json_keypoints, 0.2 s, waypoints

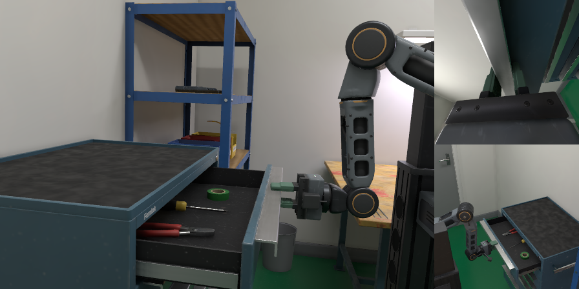R -18 -442 64, 9 -100 0, 0 0 -100, 24. Camera 799 -427 285, -97 -19 -13, -19 98 4
{"arm": {"points": [-29.9, -322.2, 63.6, -18.5, -441.6, 86.0, -18.5, -441.7, 42.1]}}

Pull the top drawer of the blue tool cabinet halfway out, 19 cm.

{"arm": {"points": [-32.1, -307.8, 62.9, -20.7, -427.3, 73.6, -20.8, -427.3, 52.4]}}
